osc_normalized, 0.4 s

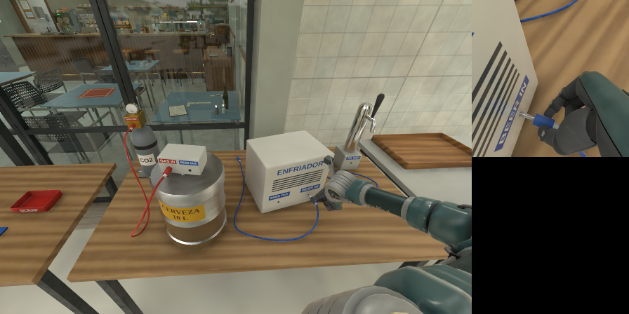R 285 -674 57, 58 6 -81, -42 -83 -37, 3, tips 15 35 124, 16 60 125, 6 46 63, -10 44 55, -22 42 50. Base. Head -44 36. Camera 113 -68 666, 58 -56 -59, -70 -72 0

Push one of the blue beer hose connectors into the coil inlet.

[-0.008, 0.001, 0.019, 0.000, 0.000, 0.000, 0.99, 0.000, 0.000, 0.000, 0.000, 0.000, 0.000, 0.000, 0.000, 0.000, 0.000, 0.000, 0.000, 0.000, 0.000, 0.000, 0.000, 0.000, 0.000, 0.000, 0.000]
